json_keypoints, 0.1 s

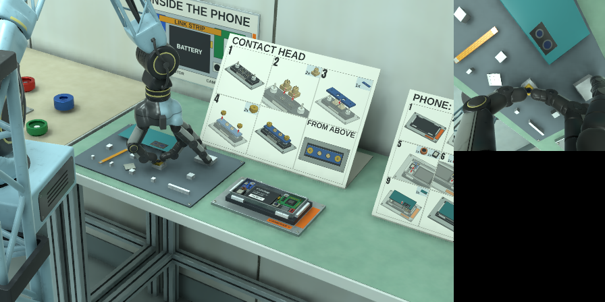R 628 -126 20, 0 0 -100, 49 -87 0, 5, tips 0 -16 158, 30 117 163, 0 12 160, -30 117 163. Camera -920 -647 975, 85 19 -49, 24 -97 3
{"arm": {"points": [627.4, -126.5, 140.5, 621.7, -115.2, 20.5, 634.0, -137.3, 20.5], "thumb": [0.0, -16.4, 157.7], "index": [30.3, 117.3, 162.6], "middle": [0.0, 12.2, 159.9], "ring": [-30.3, 117.2, 163.3]}}

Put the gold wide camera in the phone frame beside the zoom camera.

{"arm": {"points": [627.5, -126.5, 144.3, 623.1, -117.5, 24.3, 632.8, -134.9, 24.3], "thumb": [0.0, -15.3, 157.1], "index": [30.3, 111.7, 166.9], "middle": [0.0, 9.3, 158.8], "ring": [-30.3, 112.7, 166.3]}}
